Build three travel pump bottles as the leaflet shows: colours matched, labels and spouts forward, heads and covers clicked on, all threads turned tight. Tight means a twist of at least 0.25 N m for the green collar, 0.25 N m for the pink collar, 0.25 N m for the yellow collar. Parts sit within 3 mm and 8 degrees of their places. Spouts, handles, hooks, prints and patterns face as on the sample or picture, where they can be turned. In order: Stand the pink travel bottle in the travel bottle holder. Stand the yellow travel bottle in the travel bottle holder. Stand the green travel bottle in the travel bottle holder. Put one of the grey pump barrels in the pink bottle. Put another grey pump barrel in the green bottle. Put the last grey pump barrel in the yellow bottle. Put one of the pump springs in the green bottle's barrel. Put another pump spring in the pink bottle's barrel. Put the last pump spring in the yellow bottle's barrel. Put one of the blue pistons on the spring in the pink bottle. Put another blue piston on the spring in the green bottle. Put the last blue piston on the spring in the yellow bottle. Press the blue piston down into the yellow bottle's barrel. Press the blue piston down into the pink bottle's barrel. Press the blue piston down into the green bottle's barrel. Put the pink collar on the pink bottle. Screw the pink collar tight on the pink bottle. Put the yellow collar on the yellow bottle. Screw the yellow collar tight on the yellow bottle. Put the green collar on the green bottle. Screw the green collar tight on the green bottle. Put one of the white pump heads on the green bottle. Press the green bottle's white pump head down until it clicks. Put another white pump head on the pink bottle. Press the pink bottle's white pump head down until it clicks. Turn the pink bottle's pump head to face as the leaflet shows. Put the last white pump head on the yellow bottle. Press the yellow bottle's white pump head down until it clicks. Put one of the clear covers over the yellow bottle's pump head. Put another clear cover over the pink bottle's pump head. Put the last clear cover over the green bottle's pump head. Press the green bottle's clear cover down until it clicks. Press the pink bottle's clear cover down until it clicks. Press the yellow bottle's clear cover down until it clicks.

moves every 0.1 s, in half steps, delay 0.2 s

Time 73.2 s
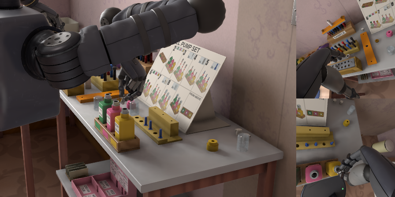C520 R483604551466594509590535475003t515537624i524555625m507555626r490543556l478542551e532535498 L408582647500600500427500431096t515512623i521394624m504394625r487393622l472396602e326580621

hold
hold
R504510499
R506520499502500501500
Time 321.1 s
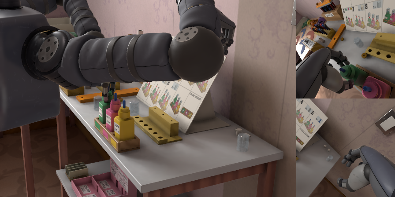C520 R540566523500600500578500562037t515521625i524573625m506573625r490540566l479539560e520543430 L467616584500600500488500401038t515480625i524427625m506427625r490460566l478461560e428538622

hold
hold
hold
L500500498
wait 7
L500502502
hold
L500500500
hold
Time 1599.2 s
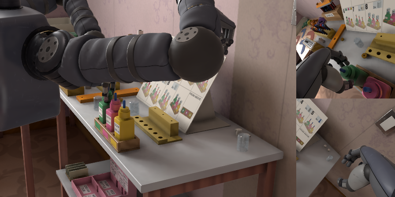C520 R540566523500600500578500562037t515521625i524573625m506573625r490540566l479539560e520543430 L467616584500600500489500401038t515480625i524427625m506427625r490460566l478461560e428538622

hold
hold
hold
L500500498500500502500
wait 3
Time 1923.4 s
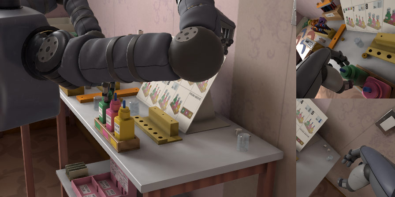C520 R540566523500600500578500562037t515521625i524573625m506573625r490540566l479539560e520543430 L467616584499600500489500401038t515480625i524427625m506427625r490460566l478461560e428537622

hold
hold
L500500500498502499500
hold
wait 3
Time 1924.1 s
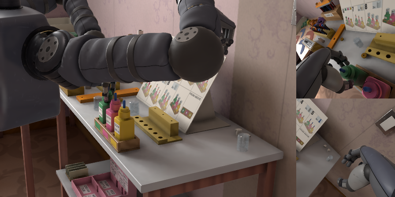C520 R540566523500600500578500562037t515521625i524573625m506573625r490540566l479539560e520543430 L467616584500600499488499401038t515480625i524427625m506427625r490460566l478461560e427537622

hold
L498500500502498500500
hold
hold
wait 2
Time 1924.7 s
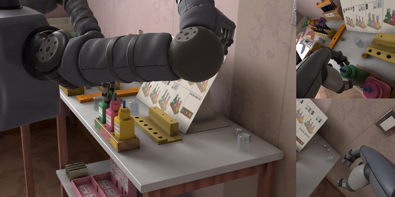C520 R540566523500600500578500562037t515521625i524573625m506573625r490540566l479539560e520543430 L467616584500600500489500401038t515480625i524427625m506427625r490460566l478461560e428537622

hold
L500500500500502500500
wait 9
L500498502499500502500
hold
hold
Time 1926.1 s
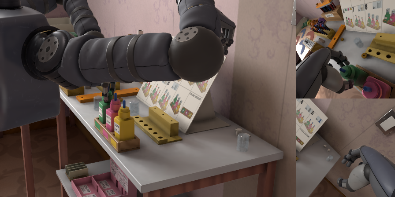C520 R540566523500600500578500562037t515521625i524573625m506573625r490540566l479539560e520543430 L467616584500600500488500401038t515480625i524427625m506427625r490460566l478461560e428537622

hold
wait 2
L500502498501498498500
hold
hold
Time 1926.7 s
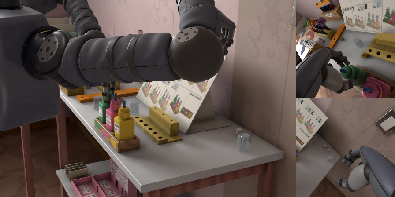C520 R540566523500600500578500562037t515521625i524573625m506573625r490540566l479539560e520543430 L467616584499600500488500401038t515480625i524427625m506427625r490460566l478461560e427537622

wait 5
L498500500
hold
hold
hold
hold
L500498500500502500500
hold
hold
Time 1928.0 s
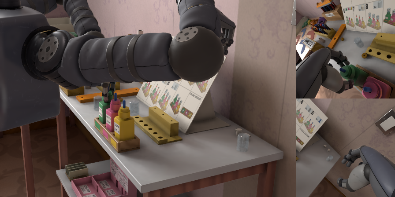C520 R540566523500600500578500562037t515521625i524573625m506573625r490540566l479539560e520543430 L467616584500600500489500401038t515480625i524427625m506427625r490460566l478461560e428537622

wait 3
L502500500
L502500500500500502500
hold
hold
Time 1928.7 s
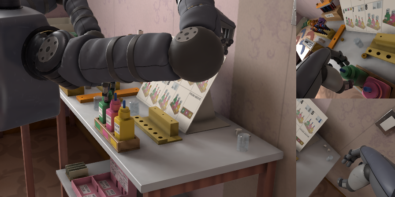C520 R540566523500600500578500562037t515521625i524573625m506573625r490540566l479539560e520543430 L467616584500600500488500401038t515480625i524427625m506427625r490460566l478461560e428537622

hold
hold
L498500500
hold
L498500500500498498500
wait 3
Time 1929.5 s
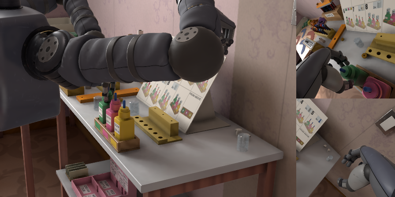C520 R540566523500600500578500562037t515521625i524573625m506573625r490540566l479539560e520543430 L467616584500600500489500401038t515480625i524427625m506427625r490460566l478461560e428537622

hold
hold
L500500500500502500500
hold
L500500500
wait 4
L500500500499500502500
hold
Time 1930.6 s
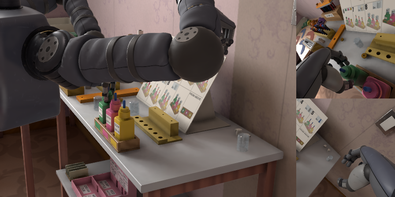C520 R540566523500600500578500562037t515521625i524573625m506573625r490540566l479539560e520543430 L467616584500600500488500401038t515480625i524427625m506427625r490460566l478461560e428537622

hold
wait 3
L498500500501498498500
hold
hold
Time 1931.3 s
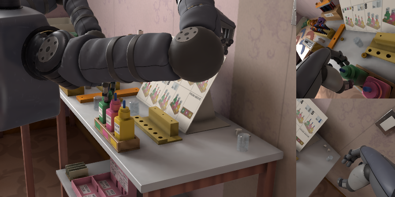C520 R540566523500600500578500562037t515521625i524573625m506573625r490540566l479539560e520543430 L467616584499600499488499401038t515480625i524427625m506427625r490460566l478461560e428537622

hold
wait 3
L502500500500502500500
hold
hold
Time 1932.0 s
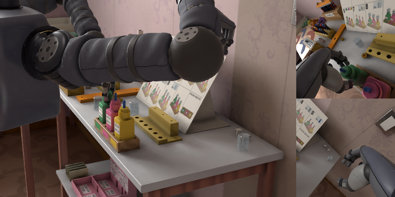C520 R540566523500600500578500562037t515521625i524573625m506573625r490540566l479539560e520543430 L467616584500600500489500401038t515480625i524427625m506427625r490460566l478461560e428537622

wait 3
L498498500
hold
L498500500
hold
L500500500500498500500
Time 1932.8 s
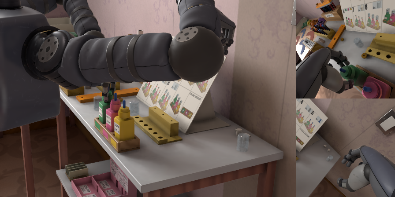C520 R540566523500600500578500562037t515521625i524573625m506573625r490540566l479539560e520543430 L467616584500600500488500401038t515480625i524427625m506427625r490460566l478461560e428537622

hold
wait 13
L500500500500502500500
hold
hold
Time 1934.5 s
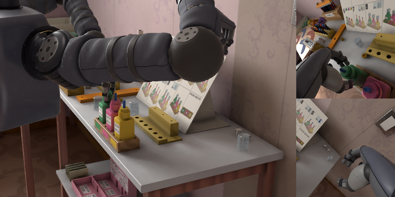C520 R540566523500600500578500562037t515521625i524573625m506573625r490540566l479539560e520543430 L467616584500600500489500401038t515480625i524427625m506427625r490460566l478461560e428537622

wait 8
L500502500500498502500
hold
L500500500500500500500
hold
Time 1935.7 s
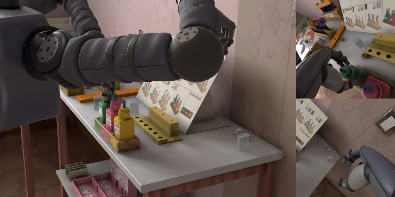C520 R540566523500600500578500562037t515521625i524573625m506573625r490540566l479539560e520543430 L467616584500600500489500401038t515480625i524427625m506427625r490460566l478461560e428538622

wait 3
L498500500
L498498500500500498500
hold
hold
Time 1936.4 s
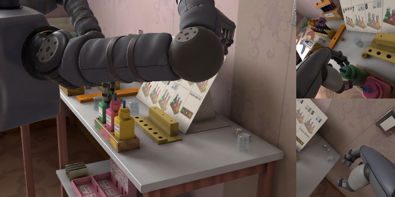C520 R541566523500600500578500562037t515521625i524573625m506573625r490540566l479539560e520543430 L467616584500600500489500401038t515480625i524427625m506427625r490460566l478461560e428538622

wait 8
L500502500500502502500
hold
hold
hold
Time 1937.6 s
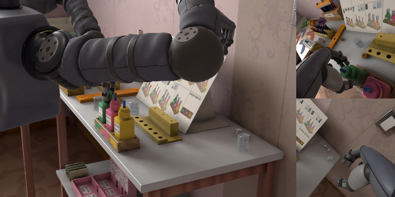C520 R540566523500600500578500562037t515521625i524573625m506573625r490540566l479539560e520543430 L467616584500600500488500401038t515480625i524427625m506427625r490460566l478461560e428538622

hold
hold
hold
L500498498500498500500
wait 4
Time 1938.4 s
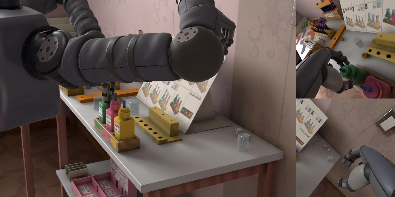C520 R540566523500600500578500562037t515521625i524573625m506573625r490540566l479539560e520543430 L467616584500600500489500401038t515480625i524427625m506427625r490460566l478461560e428538622

L500500502
L500500502500500498500
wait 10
L498500500
hold
hold
hold
hold
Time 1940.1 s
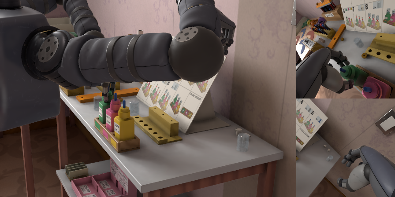C520 R540566523500600500578500562037t515521625i524573625m506573625r490540566l479539560e520543430 L467616584500600500489500401038t515480625i524427625m506427625r490460566l478461560e427538622

hold
L500500500
L500500500500502502500
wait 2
L500500500
hold
L500500500500498500500
hold
L501500498
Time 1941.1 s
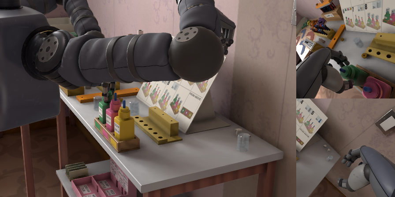C520 R540566523500600500578500562037t515521625i524573625m506573625r490540566l479539560e520543430 L467616584500600500488500401038t515480625i524427625m506427625r490460566l478461560e428538622

L500500498500500498500
L500500500
hold
hold
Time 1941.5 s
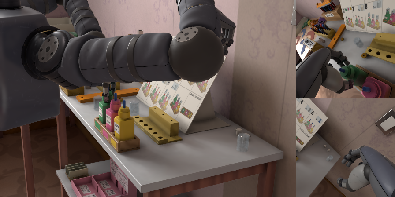C520 R540566523500600500578500562037t515521625i524573625m506573625r490540566l479539560e520543430 L467616584500600500489500401038t515480625i524427625m506427625r490460566l478461560e428538622

hold
hold
L498500500
L499498502
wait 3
